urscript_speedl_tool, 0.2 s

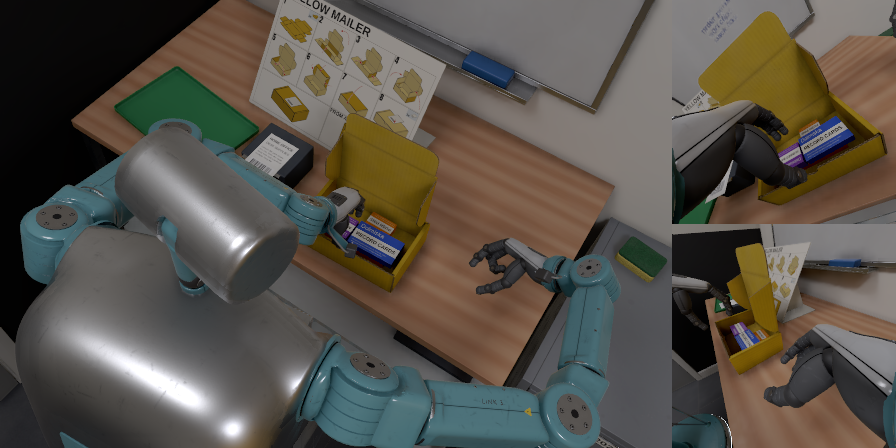R 320 1110 630, -71 70 -11, -7 8 99, 28, tips 15 17 124, 15 77 125, 7 43 74. L 72 1104 729, 14 99 9, -43 14 -89, 60, tips 15 -9 125, 21 -84 125, 4 -84 125. Base. Camera 1991, 4 83 55, 100 -4 0

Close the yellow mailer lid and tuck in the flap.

speedl(in_tool([0.000, 0.000, 0.000, 0.00, 0.00, 0.00]), a=5) # right
rq_move(181) # right
set_thumb([0.000, 0.000, 0.000]) # right
set_index([0.000, 0.000, 0.000]) # right
set_middle([0.000, 0.000, 0.000]) # right
speedl(in_tool([0.000, 0.000, 0.000, 0.00, 0.00, 0.00]), a=5) # left
rq_move(95) # left
set_thumb([0.000, 0.000, 0.000]) # left
set_index([0.000, 0.000, 0.000]) # left
set_middle([0.000, 0.000, 0.000]) # left
set_base([-0.007, -0.235, 0.39])
